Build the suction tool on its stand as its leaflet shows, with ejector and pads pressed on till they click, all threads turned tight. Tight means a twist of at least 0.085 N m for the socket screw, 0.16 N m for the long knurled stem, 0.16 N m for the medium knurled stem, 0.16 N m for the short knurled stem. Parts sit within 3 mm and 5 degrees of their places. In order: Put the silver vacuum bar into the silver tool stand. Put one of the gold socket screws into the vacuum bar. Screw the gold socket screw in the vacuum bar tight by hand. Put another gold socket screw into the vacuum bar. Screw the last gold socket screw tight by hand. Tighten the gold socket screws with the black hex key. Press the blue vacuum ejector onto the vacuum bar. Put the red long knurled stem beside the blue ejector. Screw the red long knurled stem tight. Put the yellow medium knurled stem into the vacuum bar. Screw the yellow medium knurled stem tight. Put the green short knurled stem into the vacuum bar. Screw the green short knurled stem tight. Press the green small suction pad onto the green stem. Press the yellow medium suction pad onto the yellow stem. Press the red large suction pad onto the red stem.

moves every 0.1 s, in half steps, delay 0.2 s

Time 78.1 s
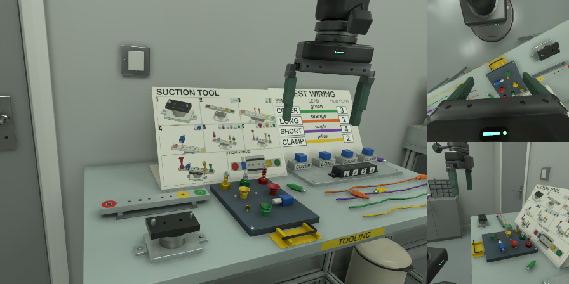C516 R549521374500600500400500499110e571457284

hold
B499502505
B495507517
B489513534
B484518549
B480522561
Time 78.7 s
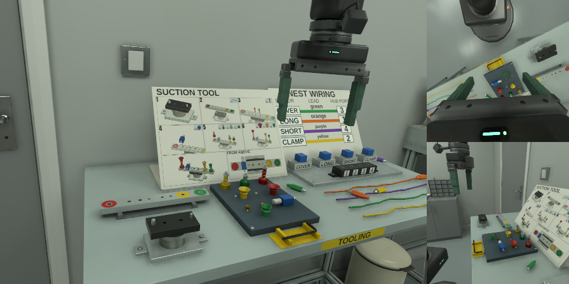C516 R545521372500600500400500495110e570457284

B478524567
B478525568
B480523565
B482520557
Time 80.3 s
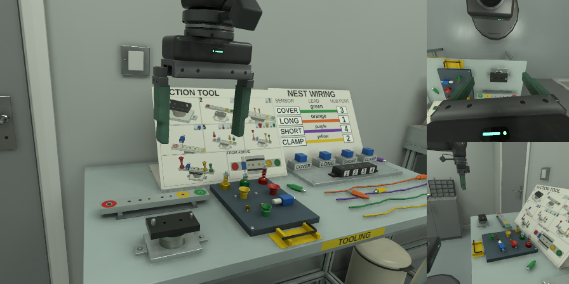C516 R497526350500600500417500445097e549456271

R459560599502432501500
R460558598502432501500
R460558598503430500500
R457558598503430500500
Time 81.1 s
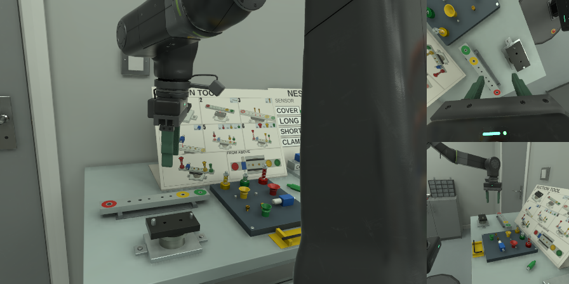C516 R480551391500600499503499400062e519463310

R477532554502460501500
R486514528503478500500
hold
R501498498502500501500
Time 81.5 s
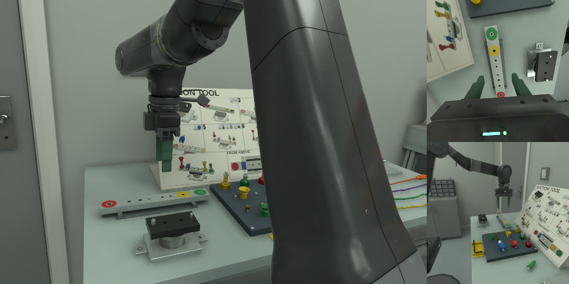C516 R474560406500600499538499407062e510471325

hold
R500504497
R491528492500498500500
R485556490
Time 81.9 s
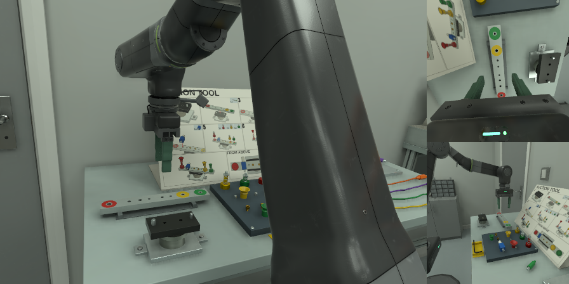C516 R474560407500600500539500408062e510472326

R488576492500498500500
R495582496
R503576497
R503560497
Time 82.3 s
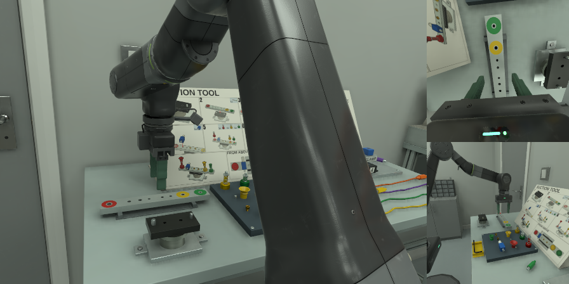C516 R472573405500600500540500408062e507474328

R501532498
R501508498
hold
hold
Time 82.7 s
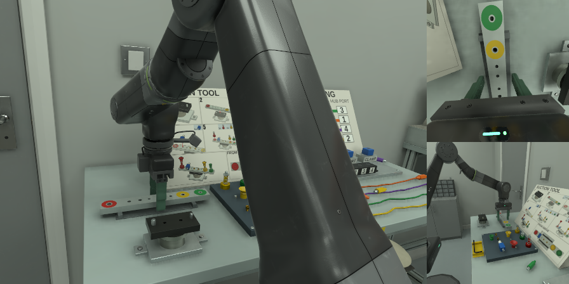C516 R472584405500600500540500408062e504478332

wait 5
R501498498500500500460
R501498498500500500460
R501498498500500500460
hold
hold
R501498498502500501460
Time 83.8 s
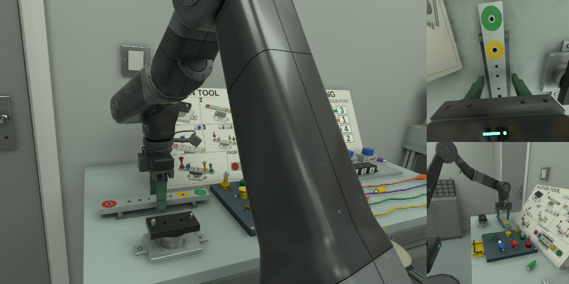C516 R472584405500600500540500408062e504478332

hold
hold
hold
hold
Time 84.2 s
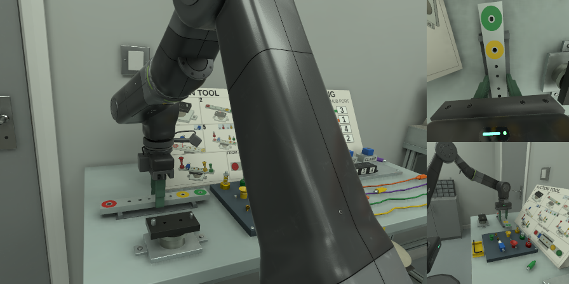C516 R472584405500600500540500408036e504477332

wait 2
R501484498
R503468497
R509446484
R516434469
R527436441
R536446422
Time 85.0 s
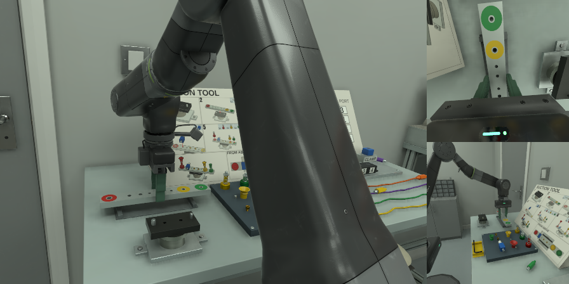C516 R472578404500600500540500408036e506475329

R536462425
R527476444498498499500
R515490471
hold
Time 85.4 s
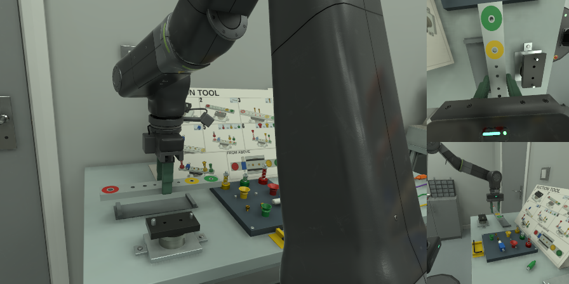C516 R479567390499600501540501408036e514466315

hold
hold
R514498472
R525498447
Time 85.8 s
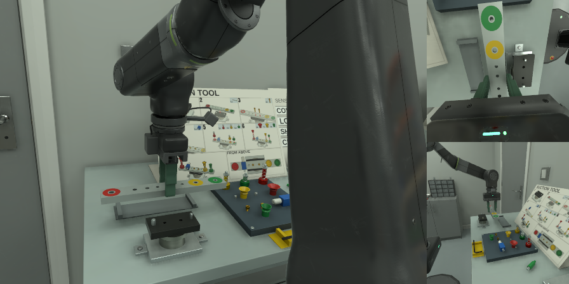C516 R480566387500600500541500409036e516464313

R529498433502502501500
R528502437
R522510453
R514516472
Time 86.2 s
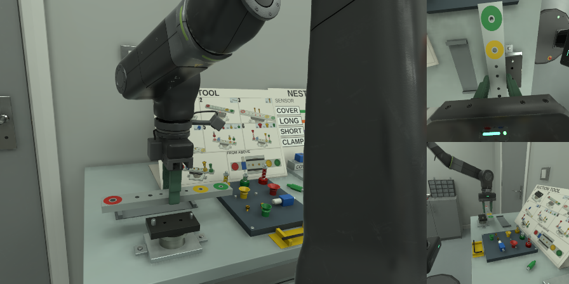C516 R484567378500600500540500408036e520461306

R506518487
R501518496
R501510498
R501502498
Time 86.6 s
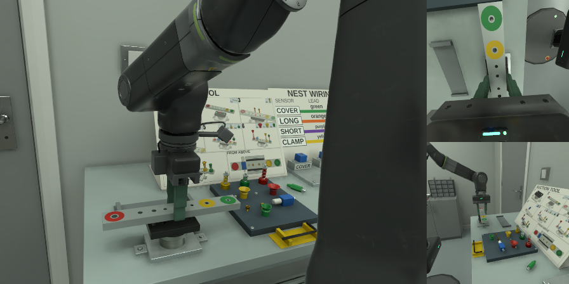C516 R487570371500600500540500408036e523460302

hold
hold
R501504498
R501510498
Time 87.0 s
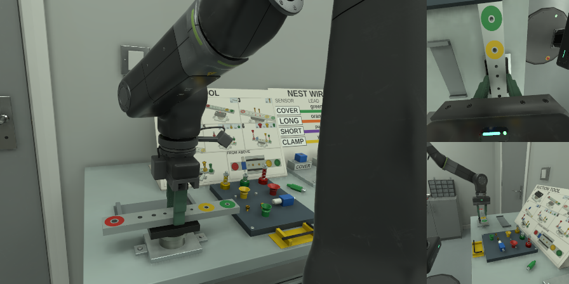C516 R487572371500600500540500408036e522460303

hold
hold
R501500498500500500514
hold
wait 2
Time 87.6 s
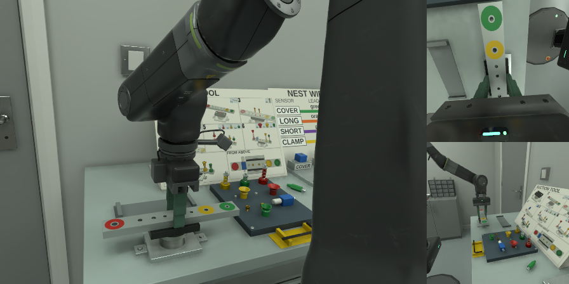C516 R487573371500600500540500408036e521460304

hold
hold
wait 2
R501480498
R504462501
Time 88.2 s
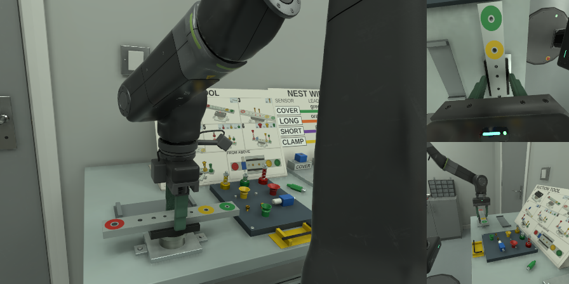C516 R487573371500600500540500408050e521461304

R522456514500492500500
R545464531500484500500
R567478550500478500500
R585490561500474500500
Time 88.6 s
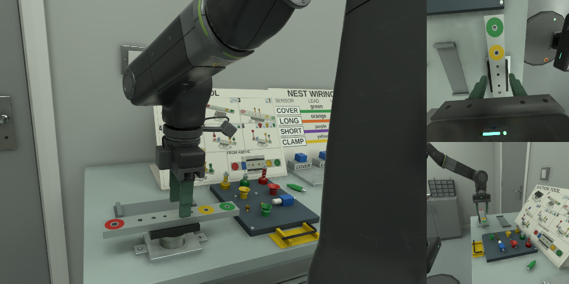C516 R490566373500600500544500410050e524460302

R593502567500474500500
R594508568500474500500
R593514567501472498500
R593516567501472498500
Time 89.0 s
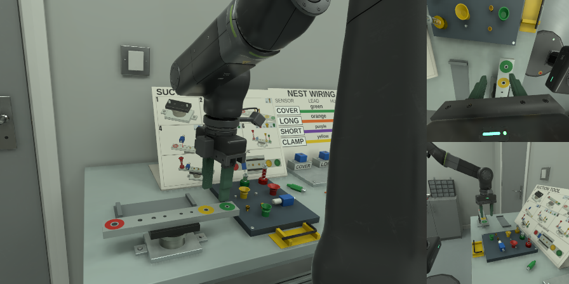C516 R508565386499600500559500419050e528460306

R591522566501472498500
R587526562501474498500
R567528548501480498500
R545524531501486498500
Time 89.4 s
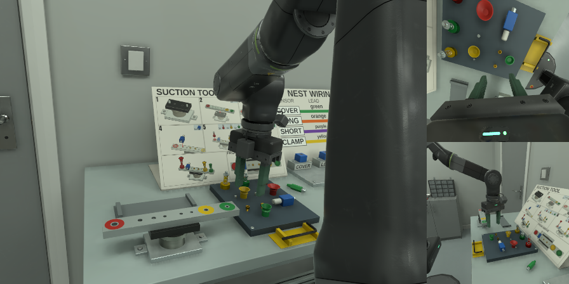C516 R528569400499600500575500433050e531464318

R522514514501492498500
hold
hold
hold
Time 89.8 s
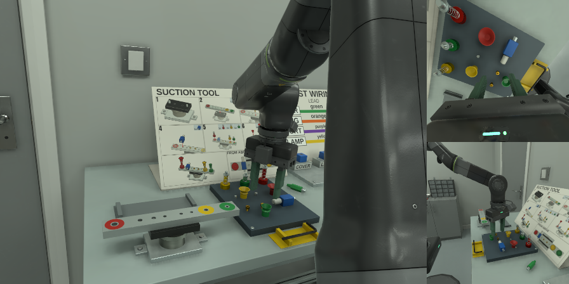C516 R536573406500600500580500441050e533467326

hold
hold
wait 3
R498500499500528500475
R498502499500560500500
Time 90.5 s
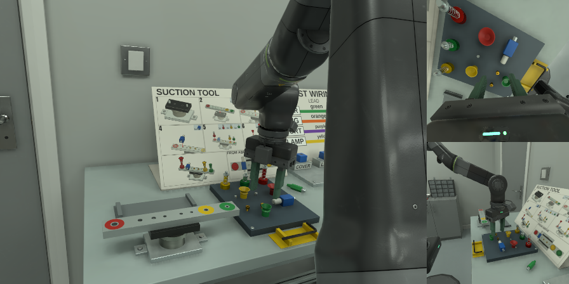C516 R536573406500600500580500440050e533467326

R500502497500584500500
R500502497500596500500
R500502497500602500500
R500504497500604500500
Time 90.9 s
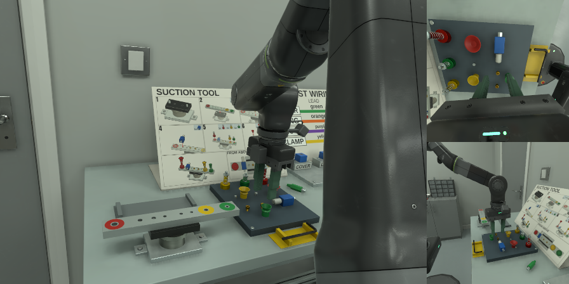C516 R536574406500600500545500410029e533467327

R500502497500604500500
R500502497500604500500
R500502497500604500500
R500504497500604500500
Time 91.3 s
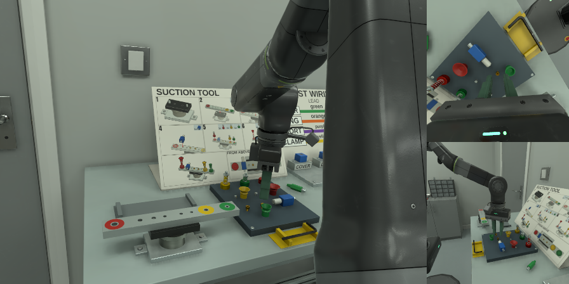C516 R536575406500600500470500405025e533467327

R498504499500604500500
R498502499500604500500
R500502497500604500500
R500502497500604500500
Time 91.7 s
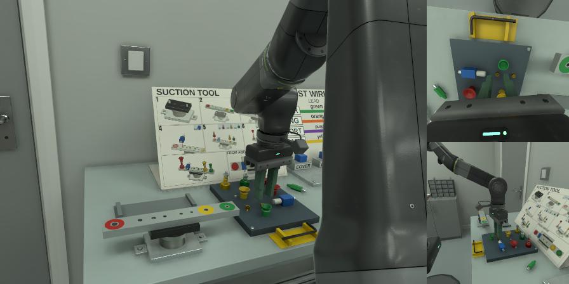C516 R536576406500600500412500453025e533467327

R501504498500602500500
R501506498500594500500
R500520497500562500500
R500530497500526500500
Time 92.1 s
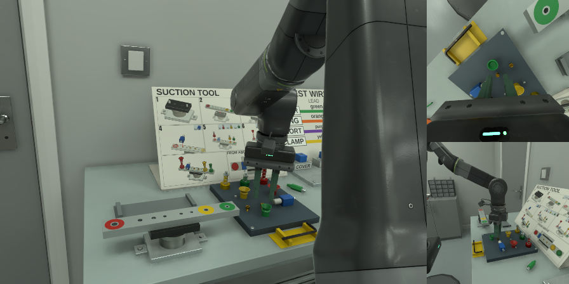C516 R536577406500600500403500526025e533468328

R498522499
R500508497
hold
hold
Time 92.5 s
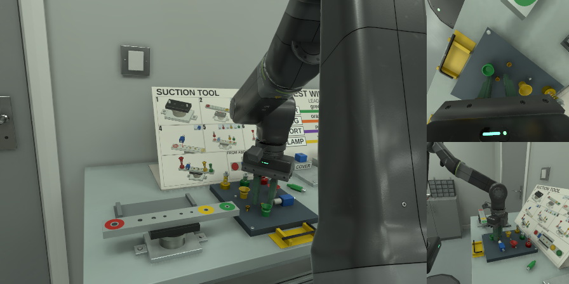C516 R536582406500600499410500544025e533469330

R501498498500500500475
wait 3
R498498499
hold
hold
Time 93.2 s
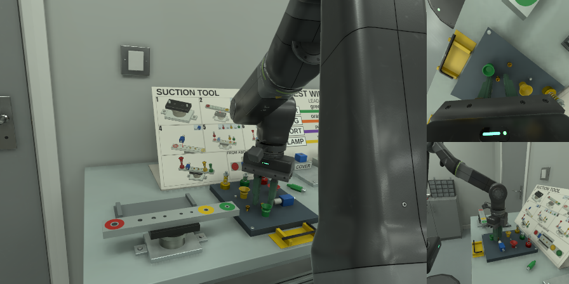C516 R536582406500600499410500544025e533469330

hold
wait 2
R500474497
R500450497502496501500
R495444493502470501500
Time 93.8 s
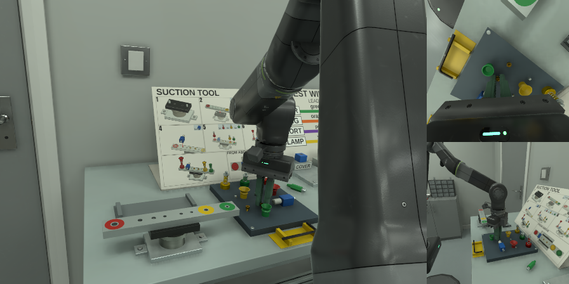C516 R536582406500600499410500544008e533469330

R486454488500438500500
R473462479501412498500
R461464472501398498500
R454468465500392500500
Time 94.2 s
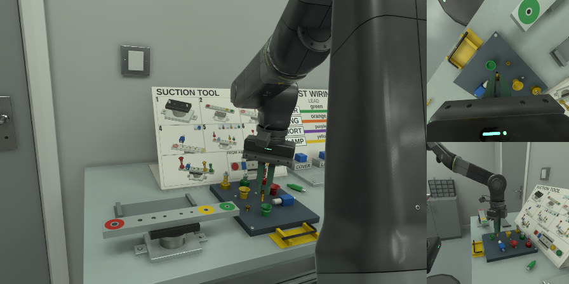C516 R534572405499600500403499523008e533466325

R452472464498390499500
R451478462500390500500
R449482461500390500500
R449484461500390500500
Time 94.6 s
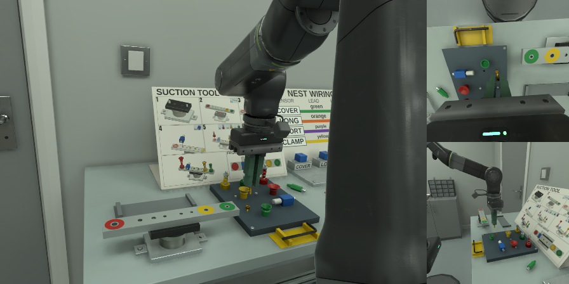C516 R525565398500600500415500448008e531463317

R449486461500390500500
R449488461499390502500
R449490461499390502500
R448490463500390500500
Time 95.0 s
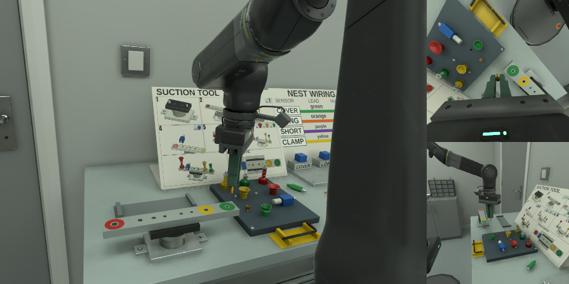C516 R514562391500600500480501402008e529461309

R448492463500390500500
R449494461500392500500
R449494461500392500500
R448496463499390502500
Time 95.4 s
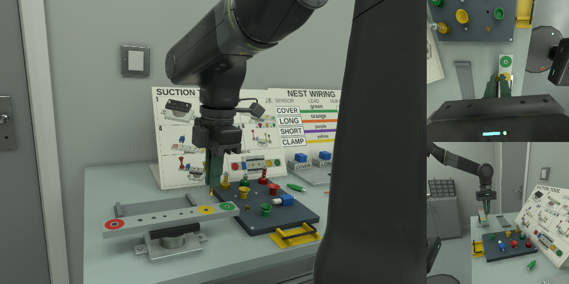C516 R502560383500600500558500418008e528460304

R448498463499390502500
R449502461499390502500
R452504464502396501500
R461508472502414501500
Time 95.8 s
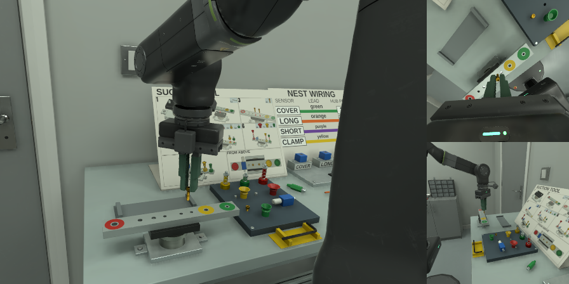C516 R491559375500600500599500486008e526459300

R474510481499438502500
R488506490499466502500
hold
R501500498
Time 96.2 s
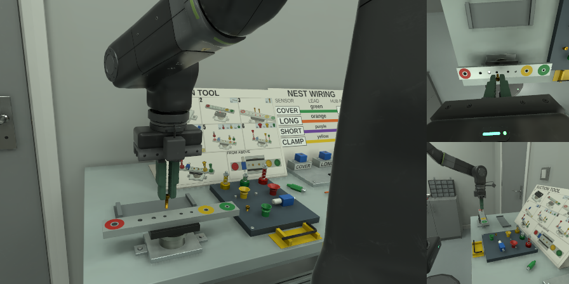C516 R482561369500600500588500548008e524459299

hold
hold
hold
R503498500
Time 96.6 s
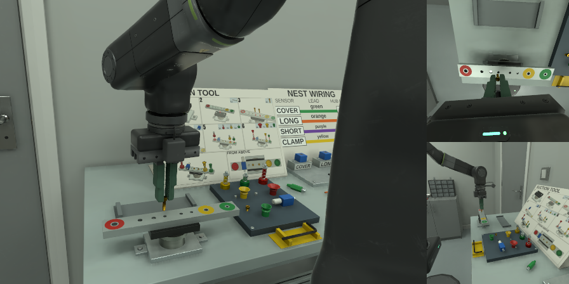C516 R482561369500600500585500552008e524459299

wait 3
R501508498
R501518498
R502522501
R502518501
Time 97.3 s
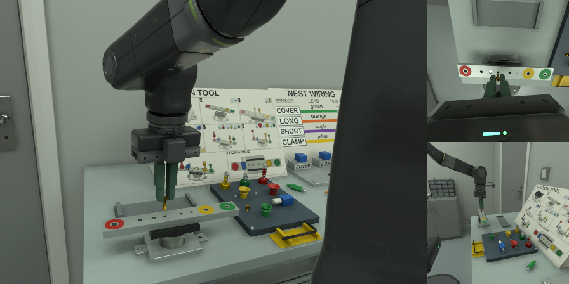C516 R482562369499600500586500552008e524459299

R501510498
hold
hold
hold
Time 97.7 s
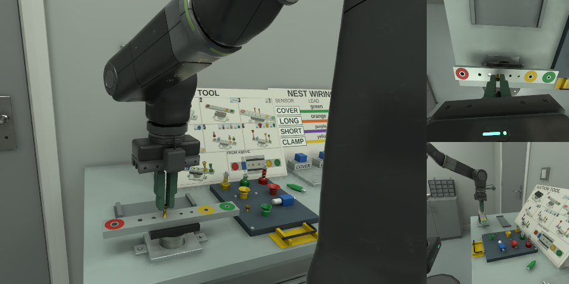C516 R482566369500600500586500552008e523460300

R500506500
R500514500
R501518498
R501516498500502500500
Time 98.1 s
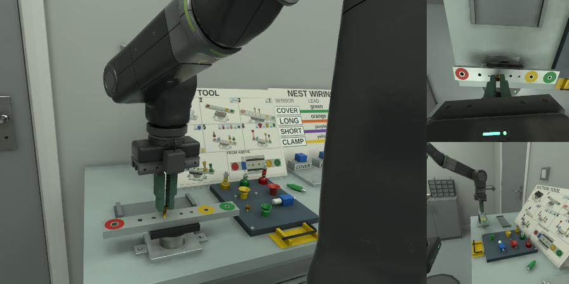C516 R482567369500600500586500552008e522460300

R501508498500518500500
R501502498500540500500
R503502500500564500500
R503502500500584500500
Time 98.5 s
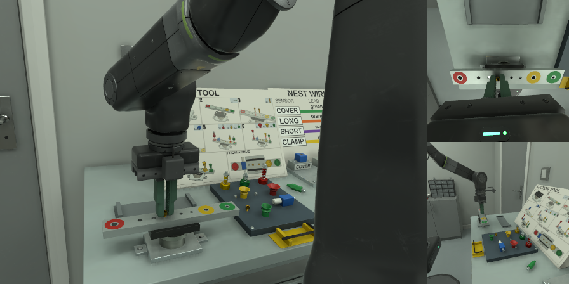C516 R482569369500600500590500544008e521460302

R503502500500604500500
R504502498500616500500
R503502497500622500500
R503502497500622500500
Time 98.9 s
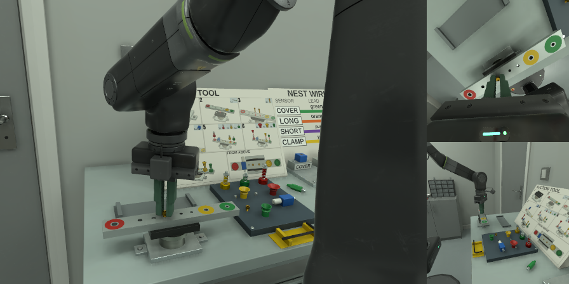C516 R482569369500600501598500480008e521460302

R503502497499622502500
R503502497499624502500
R503502497500624500500
R503502497498622499500
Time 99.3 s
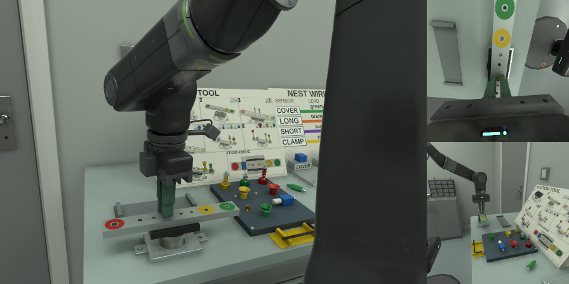C516 R482569369500600500545501411008e522460301

R503502497499622502500
R503502497500622500500
R503502497500624500500
R500502497499624502500
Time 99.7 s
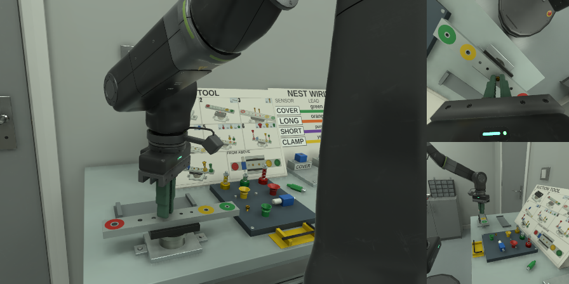C516 R482569369500600501459500409008e522460301

R500502497499622502500
R500502497499622502500
R501502498499622502500
R501502498499624502500
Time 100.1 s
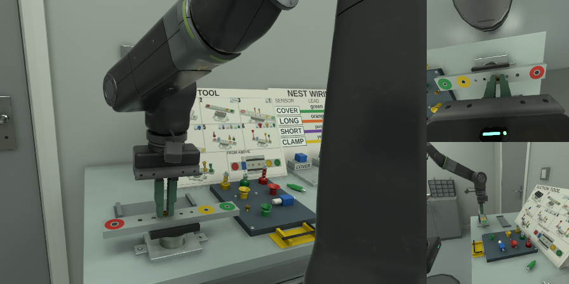C516 R482569368500600501403500475008e522460301

R501502498500624500500
R501502498500622500500
R501502498499622502500
R501502498499624502500
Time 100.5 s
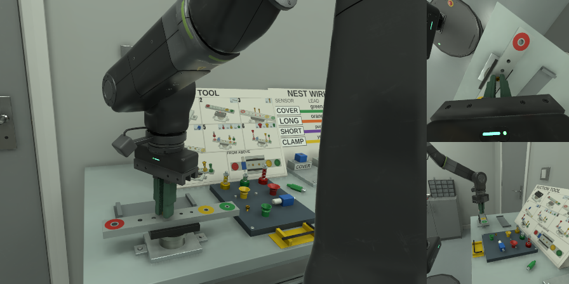C516 R482569368500600501421500561008e521460301

R501502498500624500500
R501502498500622500500
R501502498499622502500
R503502500499614502500
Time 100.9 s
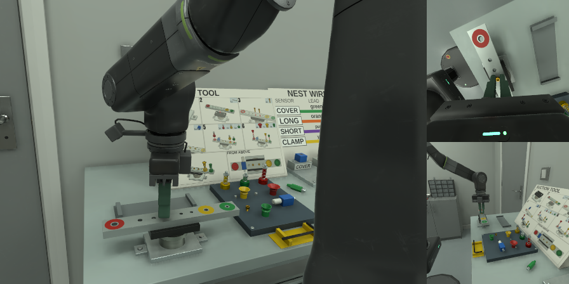C516 R482569369500600501498499600008e521460301

R501502498500574500500
R501502498
hold
hold
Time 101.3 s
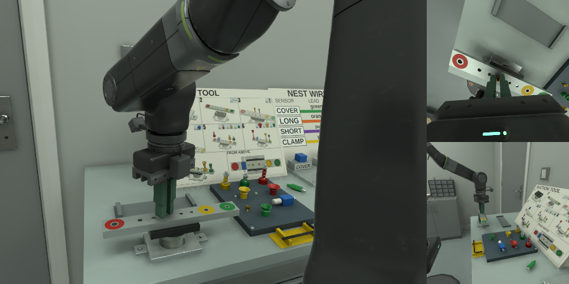C516 R482569369500600501559500581008e521460302

R501502498500482500510
R501502498500460500509
R501502498500436500500
R501502498500416500500
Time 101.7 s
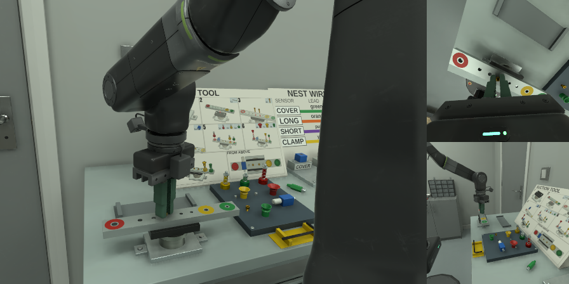C516 R482569369500600501552500586008e521460302

R501502498500396500500
R503502497498384499500
R503502497500378500500
R503502497500378500500
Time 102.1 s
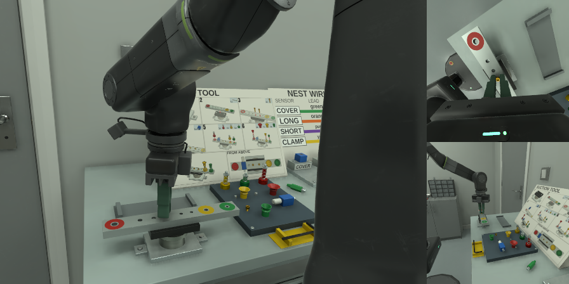C516 R482569369500600500489500599008e521460302

R501500498500378500500
R501498498500378500500
R501498498500378500500
R503498500500378500500
